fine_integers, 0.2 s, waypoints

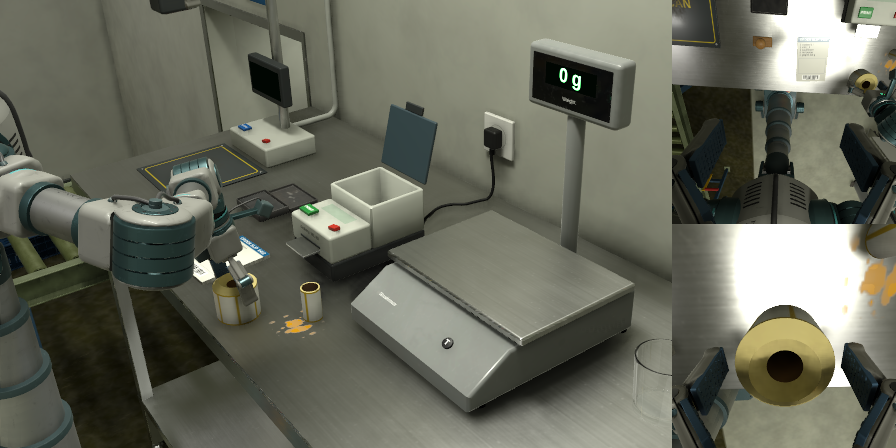R 357 -292 47, 18 0 -98, -1 -100 0, 95. L 453 -13 474, 0 0 -100, 0 -100 0, 96. Camera -101 -1403 783, 46 76 -47, 83 -55 -8
35709,-29248,4741,31263,-154,2770,9524,45288,-1324,47382,-31408,-25,15,9600

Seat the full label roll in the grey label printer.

35711,-29256,4675,31269,-160,2769,5585,45284,-1317,47385,-31402,-28,15,9599
